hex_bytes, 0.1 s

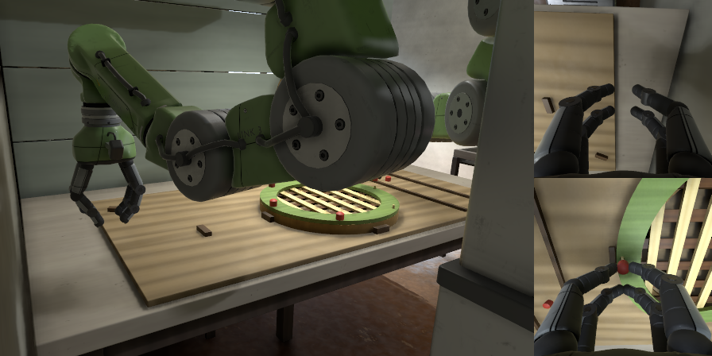R 295 267 1098, 0 100 0, -85 0 -52, 13, tips 18 -14 147, 18 15 146, -18 6 145, -18 -6 145. L -258 237 646, 0 100 0, -85 0 -52, 24, tips 19 20 146, 18 -20 147, -18 -20 146, -18 20 147. Base. Camera 350, 1 25 97, 100 -3 0

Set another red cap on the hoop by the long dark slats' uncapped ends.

80F7FD826800800800FFF800800800800800800800800800800800800800800800800800800CE4800800800800800800800800800800800800800800800
